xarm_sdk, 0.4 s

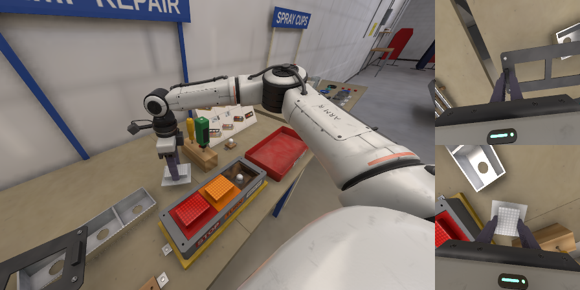R 533 -135 72, 0 0 -100, 90 -43 0, 55. L 407 469 124, 0 0 -100, -4 -100 0, 11. Base. Camera 142 -49 473, 65 -45 -61, -57 -82 0
right.set_servo_cartesian([532.9, -134.7, 72.1, -180.0, 0.0, 64.3])
right.set_gripper_position(365)
left.set_servo_cartesian([406.9, 469.2, 123.8, -179.8, 0.1, -2.5])
left.set_gripper_position(74)
base.move(0.0, 0.0, 0.0)

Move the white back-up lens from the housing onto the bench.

right.set_servo_cartesian([536.0, -131.4, 42.9, -180.1, -0.2, 64.2])
right.set_gripper_position(326)
left.set_servo_cartesian([407.0, 468.6, 124.9, -180.2, 0.0, -2.5])
left.set_gripper_position(0)
base.move(-0.2, 0.0, 0.0)
